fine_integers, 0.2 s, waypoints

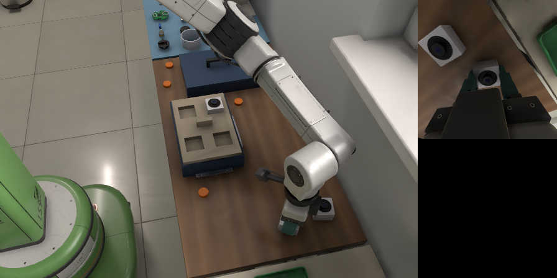R 668 -336 27, 0 0 -100, -55 -83 0, 45. Base. Camera 404 -672 832, 13 61 -78, 97 -24 -2
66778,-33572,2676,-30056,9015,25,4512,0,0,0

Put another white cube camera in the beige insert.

66605,-33224,4039,-30134,8752,29,3514,0,-1,0
